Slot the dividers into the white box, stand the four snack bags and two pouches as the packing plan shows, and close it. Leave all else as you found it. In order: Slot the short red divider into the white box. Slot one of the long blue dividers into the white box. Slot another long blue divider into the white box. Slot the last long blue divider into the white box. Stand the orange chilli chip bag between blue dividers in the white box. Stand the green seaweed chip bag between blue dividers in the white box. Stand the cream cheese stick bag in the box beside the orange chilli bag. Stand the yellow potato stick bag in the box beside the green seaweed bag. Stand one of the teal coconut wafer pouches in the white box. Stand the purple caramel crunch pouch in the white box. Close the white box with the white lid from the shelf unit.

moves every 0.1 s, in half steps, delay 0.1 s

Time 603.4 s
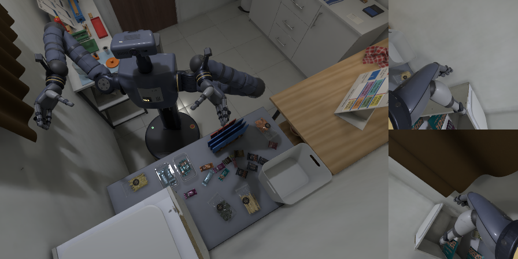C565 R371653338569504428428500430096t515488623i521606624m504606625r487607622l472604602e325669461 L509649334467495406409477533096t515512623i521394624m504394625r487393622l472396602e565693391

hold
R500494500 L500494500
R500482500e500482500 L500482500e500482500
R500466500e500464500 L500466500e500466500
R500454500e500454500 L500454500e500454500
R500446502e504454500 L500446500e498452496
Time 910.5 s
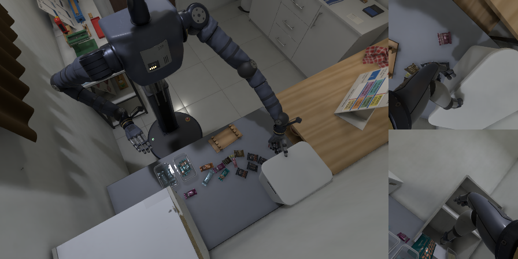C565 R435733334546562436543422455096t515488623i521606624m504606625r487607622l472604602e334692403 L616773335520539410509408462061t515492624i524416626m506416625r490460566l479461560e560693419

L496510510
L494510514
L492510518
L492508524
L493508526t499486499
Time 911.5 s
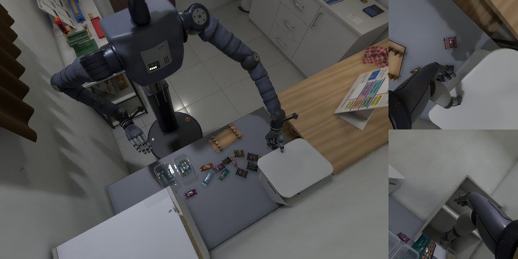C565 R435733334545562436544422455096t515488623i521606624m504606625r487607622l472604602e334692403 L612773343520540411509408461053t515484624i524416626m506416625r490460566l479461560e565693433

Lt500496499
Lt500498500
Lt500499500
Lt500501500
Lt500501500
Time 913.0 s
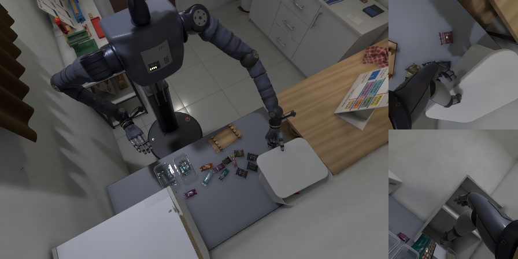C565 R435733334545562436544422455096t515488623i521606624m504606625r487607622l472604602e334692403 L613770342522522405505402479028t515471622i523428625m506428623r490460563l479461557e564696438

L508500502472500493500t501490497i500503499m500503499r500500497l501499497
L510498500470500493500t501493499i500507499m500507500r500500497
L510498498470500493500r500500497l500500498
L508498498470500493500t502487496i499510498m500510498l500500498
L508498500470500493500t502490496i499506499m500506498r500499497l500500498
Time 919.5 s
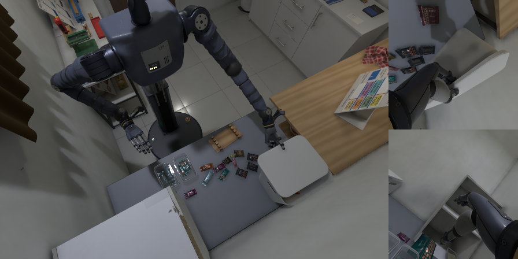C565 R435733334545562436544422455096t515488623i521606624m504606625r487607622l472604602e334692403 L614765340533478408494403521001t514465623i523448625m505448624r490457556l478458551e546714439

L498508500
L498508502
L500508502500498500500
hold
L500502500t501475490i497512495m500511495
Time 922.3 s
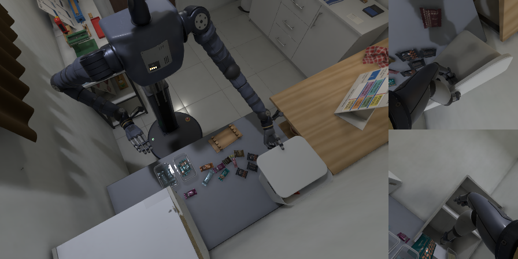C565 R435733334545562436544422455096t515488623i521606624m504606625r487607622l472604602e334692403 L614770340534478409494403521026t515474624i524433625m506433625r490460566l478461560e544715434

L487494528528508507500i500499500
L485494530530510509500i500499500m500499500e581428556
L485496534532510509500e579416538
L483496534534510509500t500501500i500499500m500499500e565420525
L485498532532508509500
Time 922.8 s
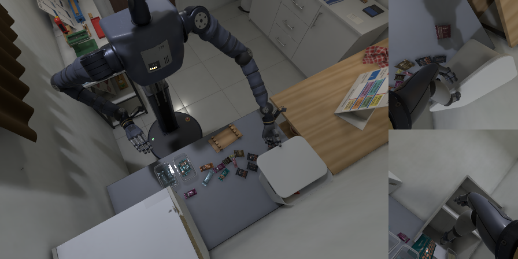C565 R435733334545562436544422456096t515488623i521606624m504606625r487607622l472604602e334692403 L610769347527503404501400498028t515475624i524432625m506431625r490460566l478461560e561701449

L486502524530508507500
L494504506520506506500
L506504486
L511504472
L515500468
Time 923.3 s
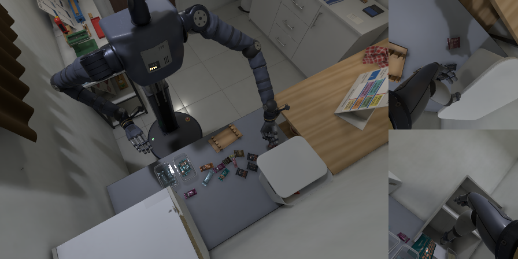C565 R435733334545562436544422455096t515488623i521606624m504606625r487607622l472604602e334692403 L608771350521524405506403477030t515476624i524431625m506431625r490460566l478461560e567693447

L515500470
L513500472
L512498480
L508500488
L504500494
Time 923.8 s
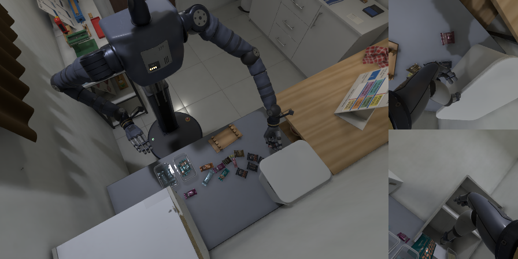C565 R435733334545562436544422455096t515488623i521606624m504606625r487607622l472604602e334692403 L611771343521524405506403477030t515476624i524431625m506431625r490460566l478461560e565695440

hold
hold
L502500498
L504500494
L504500492
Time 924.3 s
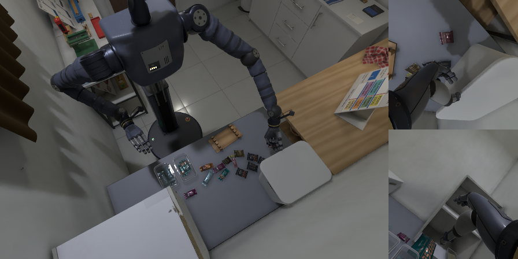C565 R435733334545562436544422455096t515488623i521606624m504606625r487607622l472604602e334692403 L612771342521524405506403477030t515476624i524431625m506431625r490460566l478461560e565695439

L504500490
L504500490
L504500490
L504502494
L502502496
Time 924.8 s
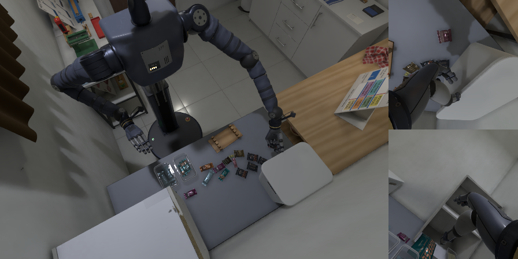C565 R435733334545562436544422455096t515488623i521606624m504606625r487607622l472604602e334692403 L613771340521524405506403477030t515476624i524431625m506431625r490460566l478461560e564696435

L502500498
hold
hold
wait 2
L502500500
L504500498
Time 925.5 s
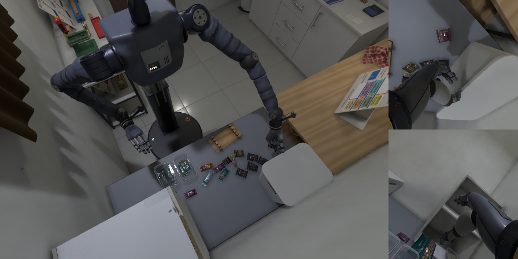C565 R435733334545562436544422455096t515488623i521606624m504606625r487607622l472604602e334692403 L614771339521524405506403477030t515476624i524431625m506431625r490460566l478461560e563696435

L504500498
L504500498
hold
L502500498
hold
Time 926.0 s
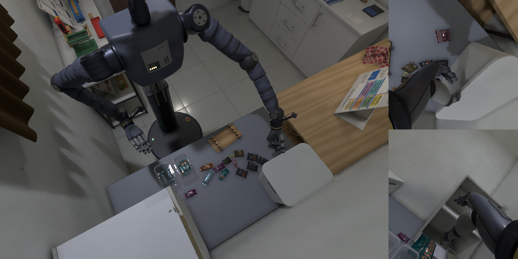C565 R435733334545562436544422455096t515488623i521606624m504606625r487607622l472604602e334692403 L615771339521524405506403477030t515476624i524431625m506431625r490460566l478461560e563696434

Lt501499500
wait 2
L498496502
L498492504t501500500i500499500m500499500
L498490504502500500500t501501500
L498488502t500504500i500496500m500496500
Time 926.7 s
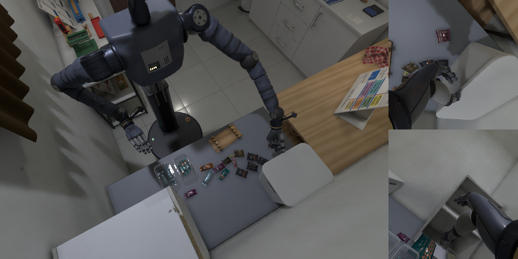C565 R435733334545562436544422455096t515488623i521606624m504606625r487607622l472604602e334692403 L614770340521524405506403477030t515475624i524431625m506430625r490460566l478461560e564695435

L500492498506500502500
L502498492510500502500t500504500i500497500m500497500
L506500488512500504500t500505500i500495500m500495500
L506502486514500504500i500497500m500497500
L506502488512500502500t500505500i500495500m500495500
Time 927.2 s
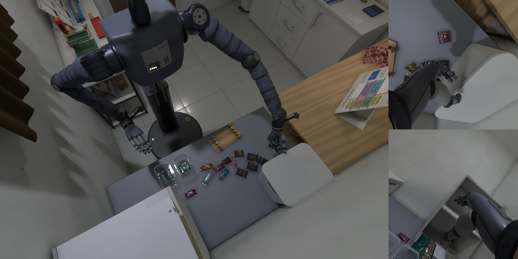C565 R435733334545562436544422455096t515488623i521606624m504606625r487607622l472604602e334692403 L615769338521533408508406468043t515482624i524424626m506424626r490460566l478461560e565692430

L506504488510500502500
L506510490
L504512490
L502512496t500501500
L500508498
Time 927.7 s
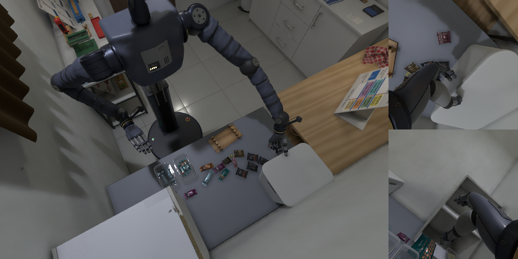C565 R435733334545562436544422455096t515488623i521606624m504606625r487607622l472604602e334692403 L616772335520537409508407464049t515485624i524421626m506421626r490460566l478461560e561693422

L500510500
L500510502
L500508502
L500506500t500497500
L502504500t500495500
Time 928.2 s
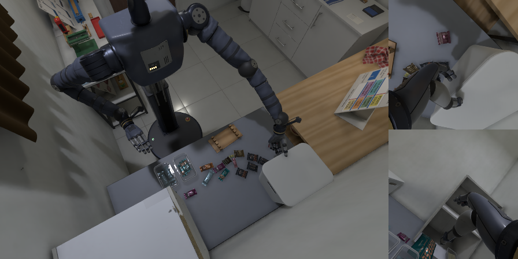C565 R435733334545562436543422455096t515488623i521606624m504606625r487607622l472604602e334692403 L616773335520537409508407464053t515489624i524421626m506421626r490460566l478461560e560693420

hold
L504504502t501493500
L506504502
L506504504t502492500
L506504504t503491500
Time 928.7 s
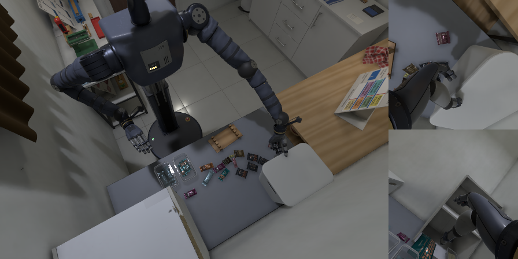C565 R435733334545562436543422455096t515488623i521606624m504606625r487607622l472604602e334692403 L617773336520537409508407464053t513489624i524421626m506421626r490460566l478461560e560693419

L506504504t503491500
L504502502
Lt503493500
hold
hold
hold
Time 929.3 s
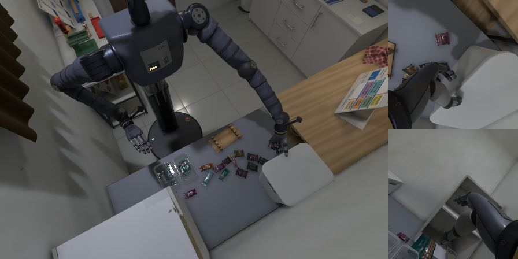C565 R435733334545562436543422455096t515488623i521606624m504606625r487607622l472604602e334692403 L618773336520537409508407464050t514486625i524421626m506421626r490460566l478461560e560693419

hold
Lt503493499
Lt504493499
L502498502
L500490504
L498484506t502494500
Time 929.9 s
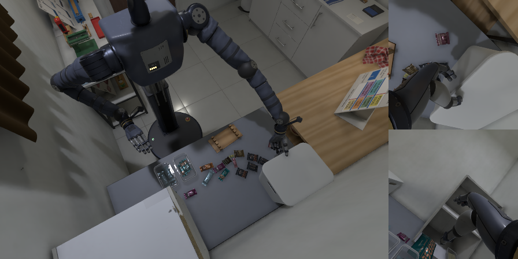C565 R435733334545562436543422455096t515488623i521606624m504606625r487607622l472604602e334692403 L618773336520537409508407464048t516484624i524421626m506421626r490460566l478461560e561693421

L496476506
L492472508t499503501i500498500m500498500
L486470512502500500500t498507501
L478472520t497511500i500495500m500495500
L473474529504500502500
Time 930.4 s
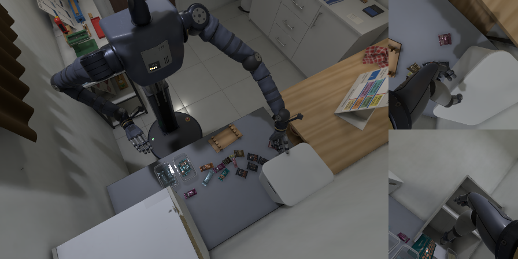C565 R435733334545562436544422455096t515488623i521606624m504606625r487607622l472604602e334692403 L616767338521538410508407463048t517483625i524420626m506420626r490460566l478461560e566690429

L467476537t499507500i500495500m500495500
L465476539504502502500t500506500i500495500m500495500
L463476539506502502500t500506500i500493500m500494500
L463476537506500502500t500506500i500494500m500494500
L465476535506500502500t500507500i500493500m500493500
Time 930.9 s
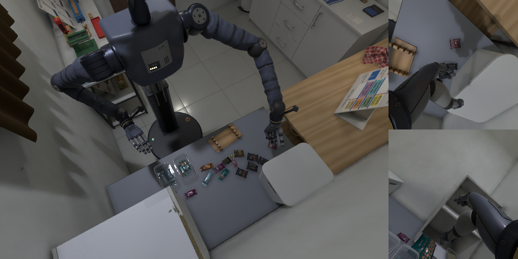C565 R435733334545562436544422455096t515488623i521606624m504606625r487607622l472604602e334692403 L606760348520542412509409459069t515495625i524411626m506411626r490460566l478461560e573682447

L465478537506500502500t500506500i500495500m500494500
L465476537506500502500t500507500i500493500m500493500
L465476537t500505500m500495500
L465476537504502502500t500507499i499495500m500493500
L465476537506502502500i500496499
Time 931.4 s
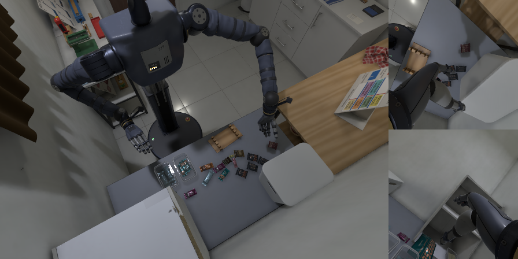C565 R435733334545562436544422455096t515488623i521606624m504606625r487607622l472604602e334692403 L597754359520547414511412454089t515505625i524401626m506401626r490460566l478461560e575676459

L471480531t500504499i500496499m500495499
L480486518502500500500
L490494510m500499500
hold
L500500500
